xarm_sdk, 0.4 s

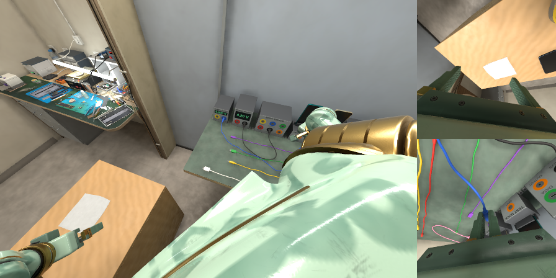R 103 -674 123, -9 -40 -91, 97 -23 0, 10. L 373 239 144, 40 -9 -91, 19 98 -1, 110. Base. Head -40 51. Camera 96 -48 660, 48 -40 -78, -64 -77 0
right.set_servo_cartesian([102.6, -674.3, 122.9, 179.7, 23.9, 76.5])
right.set_gripper_position(79)
left.set_servo_cartesian([372.9, 239.0, 144.2, -179.5, 24.2, 169.3])
left.set_gripper_position(850)
base.move(0.0, 0.0, 0.0)
head.move(-39.6, 51.2)

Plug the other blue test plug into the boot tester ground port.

right.set_servo_cartesian([179.4, -655.1, 123.4, 179.8, 23.7, 93.7])
right.set_gripper_position(0)
left.set_servo_cartesian([373.0, 238.9, 143.9, -179.4, 24.1, 169.3])
base.move(-0.1, 0.0, 0.0)
